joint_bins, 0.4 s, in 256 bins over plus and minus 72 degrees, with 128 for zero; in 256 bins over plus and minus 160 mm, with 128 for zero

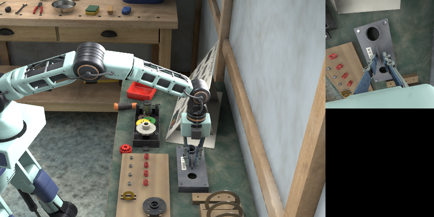R joints -1 60 19 57 -19 67 -84, 674 113 51, -1 -1 -100, 97 23 -1, 22. Torso joints 367. Base. Camera 799 -1054 1051, -16 81 -56, 98 22 3

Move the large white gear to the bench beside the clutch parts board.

126 119 127 135 132 130 142 76 128 128 128 128
